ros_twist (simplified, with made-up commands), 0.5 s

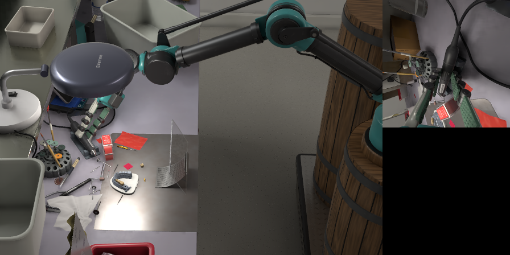R 291 -1002 38, 54 -49 -69, -45 52 -72, 26. Camera 1762 -606 1294, -77 -4 -64, -6 100 1

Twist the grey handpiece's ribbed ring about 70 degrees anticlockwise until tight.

twist: {linear: {x: 0.005, y: -0.006, z: 0.003}, angular: {x: 0.47, y: 0.36, z: -0.04}}
gripper: {position: 0.016}
